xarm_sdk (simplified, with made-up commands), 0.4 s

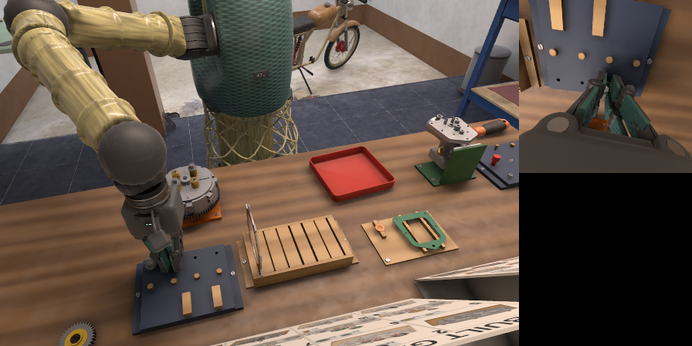R 874 -377 37, 0 1 -100, -23 -97 -1, 10. Base. Camera 1266 -307 529, -73 19 -65, 29 96 -4
arm.set_servo_cartesian([874.0, -376.9, 36.9, -179.7, 0.2, -13.2])
arm.set_gripper_position(72)
base.move(0.0, 0.0, 0.0)

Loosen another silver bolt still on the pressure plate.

arm.set_servo_cartesian([874.3, -377.5, 44.7, -179.7, 0.2, -13.2])
arm.set_gripper_position(137)
base.move(0.1, 0.0, 0.0)
